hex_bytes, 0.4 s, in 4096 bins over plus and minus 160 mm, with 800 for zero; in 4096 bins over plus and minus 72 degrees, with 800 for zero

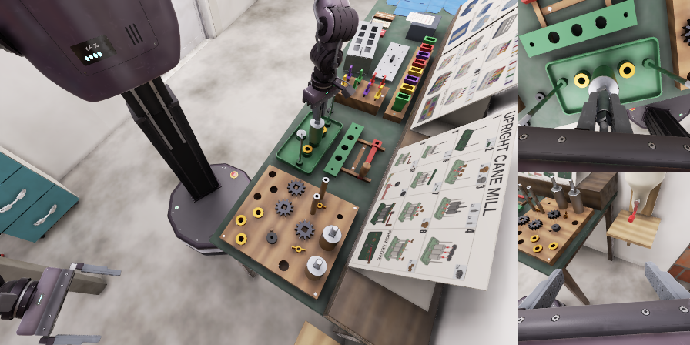R -372 553 26, 82 57 -4, -5 0 -100, 110. L 143 621 580, 2 100 -1, -81 1 -59, 16. Base. Camera 766, -8 86 51, 100 9 0

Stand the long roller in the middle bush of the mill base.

80B7FD80F8008008000008147E77988007FF80FEEE800800800
